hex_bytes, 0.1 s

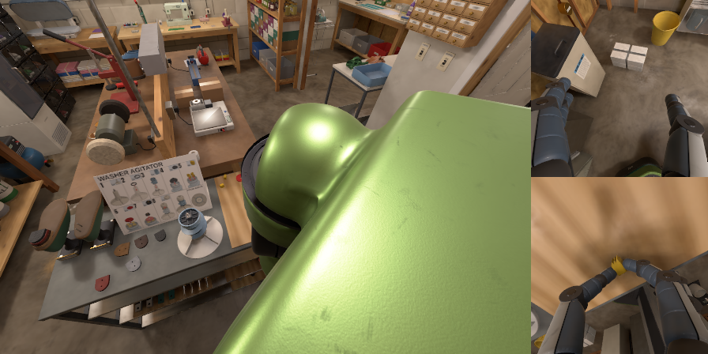R 9 874 448, 0 100 0, 99 0 -15, 38, tips 0 -12 146, 12 13 147, -12 74 147. L -446 788 -599, -48 74 -48, -55 18 82, 126, tips 0 75 145, 12 -74 147, -12 -74 147. Base. Head -66 50. Camera 909, 0 76 64, 100 0 0

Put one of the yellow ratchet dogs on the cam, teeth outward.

8108057B67E68207E4D0A800800800800800800800800800800800800800800800000800800800800800800800800800800800800800800
